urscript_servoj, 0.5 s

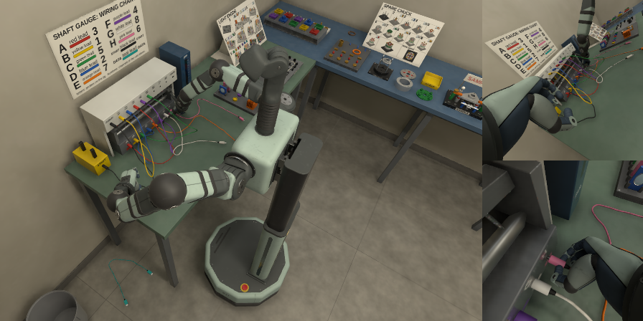R joints 104 5 17 73 31 -3 100, 646 -232 889, 59 33 -74, -10 -88 -47, 2, tips 14 28 90, 15 48 91, 5 38 53, -9 36 47. L joints 170 44 -38 118 -38 -36 -70, 393 302 1102, 5 -41 -91, -67 66 -34, 14, tips 14 -21 90, 14 -58 91, 6 -37 62, -8 -34 55. Torso joints 808. Base. Camera -178 748 2106, 23 -57 -79, -88 -47 8
servoj([1.8158, 0.0892, 0.2900, 1.2657, 0.5326, -0.0437, 1.7539]) # right
rq_move(247) # right
set_thumb([0.014, 0.028, 0.090]) # right
set_index([0.015, 0.048, 0.091]) # right
set_middle([0.005, 0.038, 0.053]) # right
set_ring([-0.009, 0.036, 0.047]) # right
servoj([2.9587, 0.7765, -0.6579, 2.0676, -0.6547, -0.6258, -1.2225]) # left
rq_move(212) # left
set_thumb([0.014, -0.021, 0.090]) # left
set_index([0.014, -0.058, 0.091]) # left
set_middle([0.006, -0.037, 0.062]) # left
set_ring([-0.008, -0.034, 0.055]) # left
set_torso([0.808])
set_base([0.000, 0.000, 0.0000])

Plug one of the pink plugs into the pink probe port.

servoj([1.8002, 0.0771, 0.2885, 1.2055, 0.5333, -0.0824, 1.7403]) # right
rq_move(255) # right
set_thumb([0.017, 0.044, 0.082]) # right
set_index([0.018, 0.032, 0.081]) # right
set_middle([0.005, 0.037, 0.053]) # right
servoj([2.9535, 0.7798, -0.6523, 2.0620, -0.6536, -0.6267, -1.2201]) # left
rq_move(213) # left
set_middle([0.006, -0.036, 0.062]) # left
set_ring([-0.009, -0.034, 0.056]) # left
set_base([0.000, 0.000, 0.0003])
